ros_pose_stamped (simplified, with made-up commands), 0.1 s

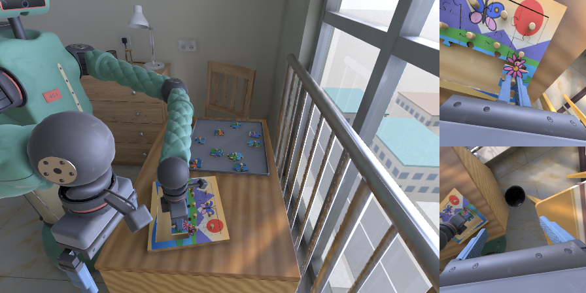R 828 -594 325, 0 0 -100, 0 -100 0, 110. L 809 -324 61, 0 0 -100, 51 -86 0, 10. Base. Camera 1053 -779 702, -21 80 -56, 96 26 2
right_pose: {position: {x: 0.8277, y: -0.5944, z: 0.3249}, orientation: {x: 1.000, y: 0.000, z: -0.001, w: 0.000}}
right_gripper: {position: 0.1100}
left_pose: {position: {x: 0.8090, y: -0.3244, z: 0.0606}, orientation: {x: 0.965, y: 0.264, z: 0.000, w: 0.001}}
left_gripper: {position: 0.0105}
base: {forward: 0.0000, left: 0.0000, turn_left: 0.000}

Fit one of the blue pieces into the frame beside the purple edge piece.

right_pose: {position: {x: 0.8276, y: -0.5948, z: 0.3246}, orientation: {x: 1.000, y: 0.000, z: -0.001, w: 0.000}}
left_pose: {position: {x: 0.8091, y: -0.3254, z: 0.0567}, orientation: {x: 0.965, y: 0.263, z: 0.001, w: 0.000}}
left_gripper: {position: 0.0003}
